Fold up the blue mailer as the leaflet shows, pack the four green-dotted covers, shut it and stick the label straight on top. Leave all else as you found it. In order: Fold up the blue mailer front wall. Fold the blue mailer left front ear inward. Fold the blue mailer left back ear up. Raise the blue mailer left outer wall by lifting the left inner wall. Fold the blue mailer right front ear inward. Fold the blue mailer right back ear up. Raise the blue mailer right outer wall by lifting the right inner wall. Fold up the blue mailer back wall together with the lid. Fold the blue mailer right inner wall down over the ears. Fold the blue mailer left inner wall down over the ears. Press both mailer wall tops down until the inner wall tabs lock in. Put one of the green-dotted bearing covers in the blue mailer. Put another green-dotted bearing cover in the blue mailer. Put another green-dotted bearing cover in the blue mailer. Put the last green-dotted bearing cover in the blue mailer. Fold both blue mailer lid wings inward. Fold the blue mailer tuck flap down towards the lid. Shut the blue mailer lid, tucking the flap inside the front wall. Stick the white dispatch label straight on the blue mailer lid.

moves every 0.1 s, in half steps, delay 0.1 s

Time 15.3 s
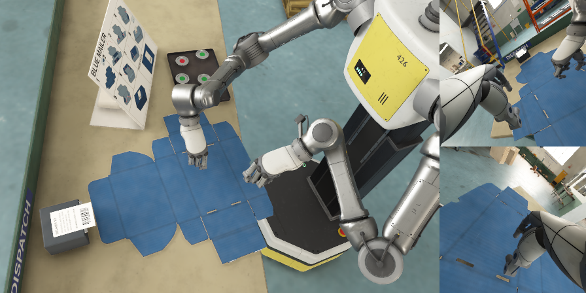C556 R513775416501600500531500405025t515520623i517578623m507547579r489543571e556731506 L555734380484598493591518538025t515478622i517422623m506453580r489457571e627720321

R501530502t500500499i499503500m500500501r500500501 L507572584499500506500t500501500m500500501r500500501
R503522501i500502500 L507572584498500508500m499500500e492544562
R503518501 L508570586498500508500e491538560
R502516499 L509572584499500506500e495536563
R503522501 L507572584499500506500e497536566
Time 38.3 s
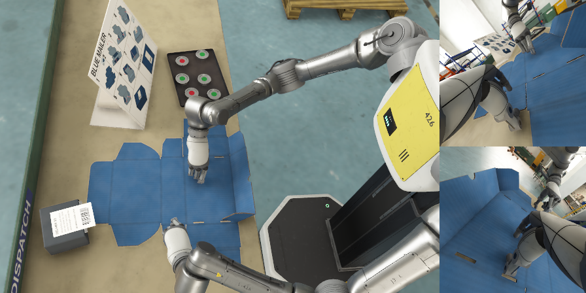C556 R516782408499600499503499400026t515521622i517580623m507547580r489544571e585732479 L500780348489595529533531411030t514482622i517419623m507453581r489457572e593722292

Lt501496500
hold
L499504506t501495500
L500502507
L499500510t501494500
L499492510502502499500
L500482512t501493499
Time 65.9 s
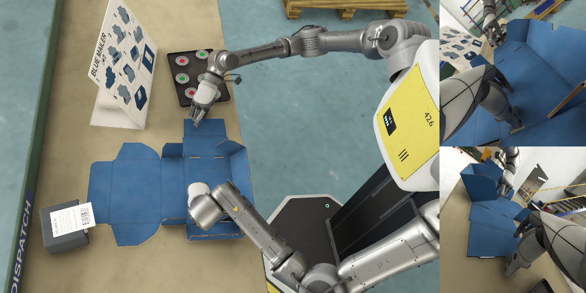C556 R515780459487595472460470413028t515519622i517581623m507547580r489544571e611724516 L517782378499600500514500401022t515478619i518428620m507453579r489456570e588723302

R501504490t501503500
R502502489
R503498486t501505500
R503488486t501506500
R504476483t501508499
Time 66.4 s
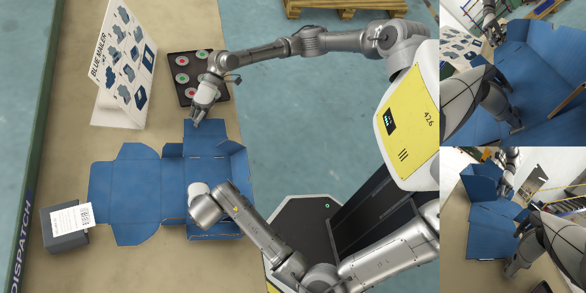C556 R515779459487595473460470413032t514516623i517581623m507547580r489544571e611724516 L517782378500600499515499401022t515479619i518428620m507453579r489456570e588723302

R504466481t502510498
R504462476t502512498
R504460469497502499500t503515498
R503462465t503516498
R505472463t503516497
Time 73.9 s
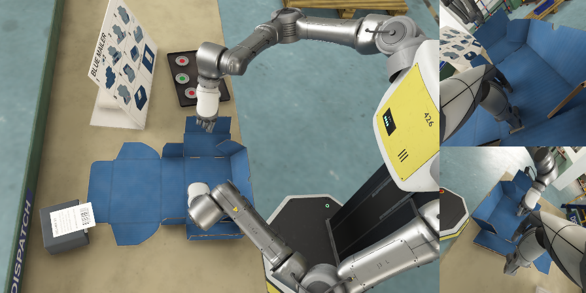C556 R520747438500598518496518402020t515521622i518569623m507546578r489544569e581704510 L517782378499600500514500401022t515478619i518427620m507453579r489456570e588723302

R479480501487498499500t500502500r500500502
R466498488490496499500t501503500m500500501
R445516474493496500500m500500501
R427530464493494500500t501503500
R416536459493494500500t501503500
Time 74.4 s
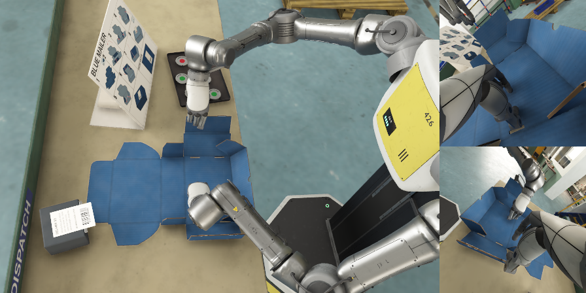C556 R510745435500600507499507400018t515524622i518571623m507547580r489544571e578704508 L517782378499600500514500401022t515478619i518427620m507453579r489456570e588723302

R414536458494494502500t501503500
R420536461494494502500t500503500
R432534465494496502500t500503500
R450538475497496502500t500503500
R469544485
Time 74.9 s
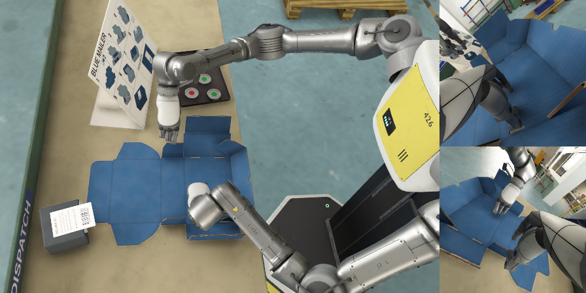C556 R490755425501600500504500400014t516529622i518571623m507547580r489544571e565704487 L517782378499600500514500401022t515478619i518427620m507453579r489456570e588723302

R483550492499500503500
R493554497
R498548501
R498536501
R500520500
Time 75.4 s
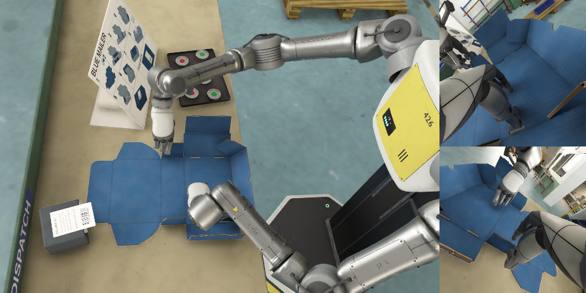C556 R487767423500600500505500400012t516530622i518571623m507547580r489544571e563706479 L517782378499600500514500401022t515478619i518427620m507453579r489456570e588723302

hold
hold
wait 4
R499502498
hold
hold
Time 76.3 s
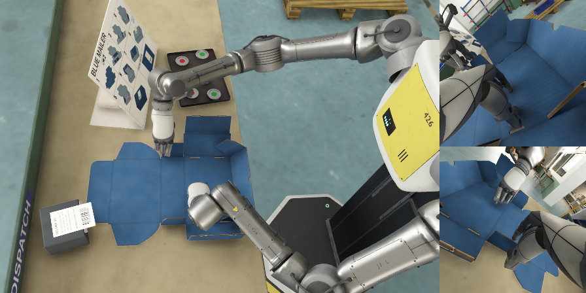C556 R487769423500600500505500400012t516530622i518571623m507547580r489544571e563707478 L517782378499600500514500401022t515478619i518427620m507453579r489456570e588723302

R500500500
hold
Rt500504500i500497500
Rt501505500i501495500
Rt501505500
Rt501505500i501495500
Rt501505500i500495500
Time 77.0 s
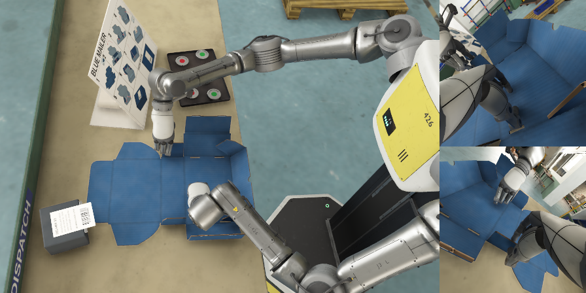C556 R487769423500600500505500400005t517535622i519567624m507547580r489544571e563707478 L517782378499600500514500401022t515478619i518427620m507453579r489456570e588723302

Rt501505500i500495500
Rt501505500i500495500
Rt501505500i501495500
Rt501505500i501495500
Rt500501500i500495500
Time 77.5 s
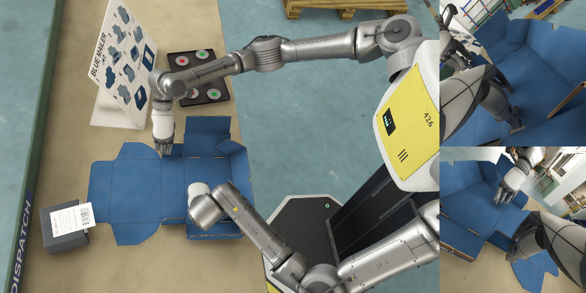C556 R487769423500600500505500400000t518543623i519560624m507547580r489544571e563707478 L517782378499600500514500401022t515478619i518427620m507453579r489456570e588723302

Rt501509496i501491495m500500499r500500499
Rt502519490i503483488m500500497r500500497
Rt503526486i505478483m500500496
Rt503525487r500500497
Rt503524487i504477484m500500497r500500497
Rt503524487m500500497r500500497
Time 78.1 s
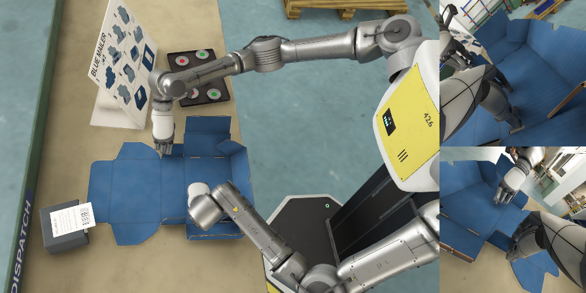C556 R487769423500600500505500400000t519545622i520558623m507547576r489544568e563707478 L517782378499600500514500401022t515478619i518427620m507453579r489456570e588723302

Rt503524487m500500497r500500497
Rt503525487m500500497r500501497
Rt503525487m500500497r500501497
Rt503525487m500500497r500501497
Rt503524487m500501497r500501498
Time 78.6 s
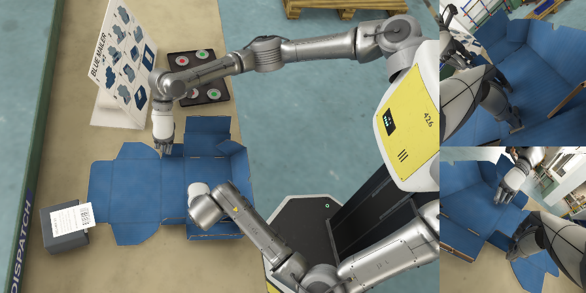C556 R487769423500600500505500400000t519545622i520558624m507547571r489544563e563707478 L517782378499600500514500401022t515478619i518427620m507453579r489456570e588723302

Rt503524487r500501498
R507496503t503524487m500501498r500501499
R518488502t503524487r500501499
R533482503t503524487
R546480501t503524487
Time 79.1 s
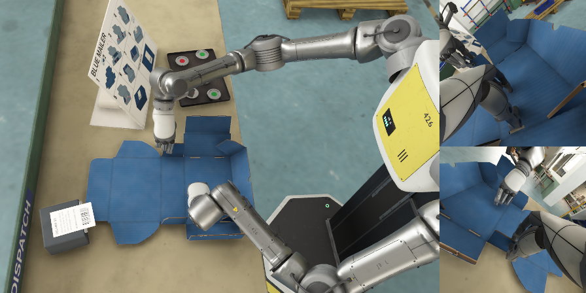C556 R489768423499600500505500400000t519545622i520558624m507548568r489546560e564708480 L517782378500600500514500401022t515478619i518427620m507453579r489456570e588723302

R555482500t503524487
R559486495t503524487
R559496493t503524487
R561506491t503525487
R561518491t503525487
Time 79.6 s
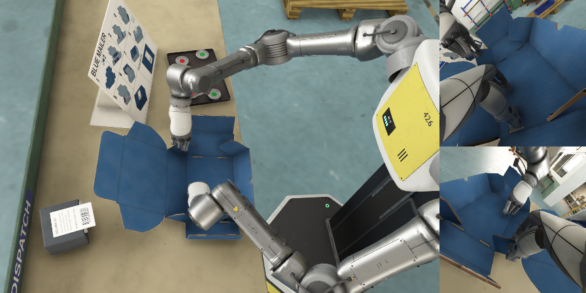C556 R502764424498600500504500400000t519544622i520558624m507548567r489546560e573712492 L517782378499600500514500401022t515478619i518426620m507453579r489456570e588723302

R558530494t503525487
R549536495t503525487 L502522496
R537538495t503525487 L502506496
R525532498t503525487 L501480497
R513520499t503525487i505478486 L502444499500502500500
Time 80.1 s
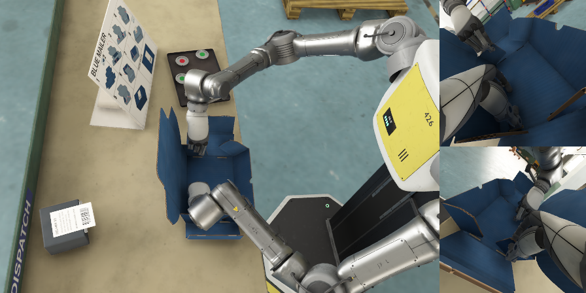C556 R515768423499600500504500400000t519544622i520558623m507548567r489546560e581718498 L517782378500600500514500401022t515477620i518425621m507453579r489456570e588723302

Rt503525487 L504420500500504500500t500501501m500500501r500500501
R506506498t503526487 L508420497500504500500
Rt503526486 L519432497m500500501
Rt503526486 L533444493t500501500
Rt503526486 L546454490
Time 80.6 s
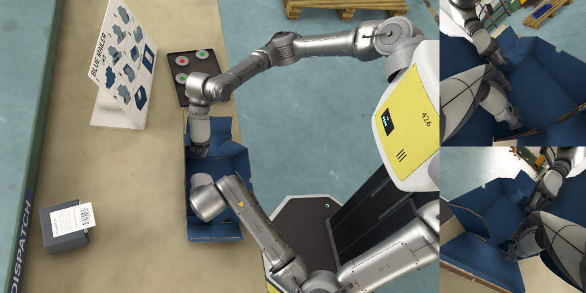C556 R516770423499600500504500400000t519544622i520557623m507548567r489546560e583718499 L519765378500600500512500401026t515479622i517420624m507453580r489456571e586717296

Rt503526486 L554462484
Rt503526486 L556474473502500499500
Rt503526486 L559488459504502500500
Rt503526486 L562498448506502498500
Rt503526486 L565502442506500498500
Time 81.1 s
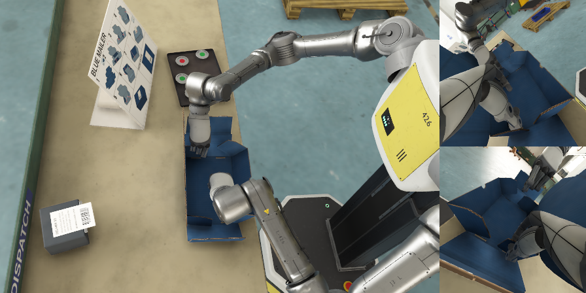C556 R516770423499600500504500400000t519544622i520557623m507548567r489546560e583718499 L533756372499600501512501401027t515479622i517420624m507453580r489456571e594718284

Rt503526486 L559504448504500500500
Rt504526486 L543502460
Rt504526486 L524502478502500499500
Rt504526486 L509500492
Rt504526486
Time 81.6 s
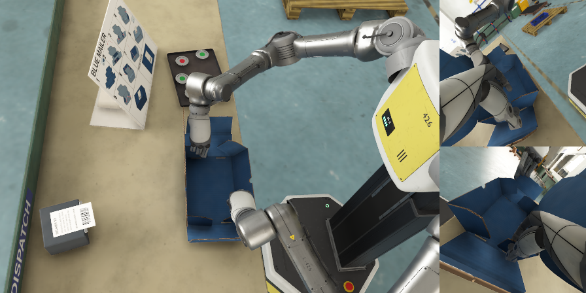C556 R516770423499600500504500400000t519544622i520557623m507548567r489546560e583718498 L545756360499600505512505401027t515479622i517420624m507453580r489456571e608718272

Rt504526486
Rt504526486i505479486
Rt504526486
Rt504526486 L503500501
Rt504526485 L504500500
Rt504526485 L504500500
Rt504526486
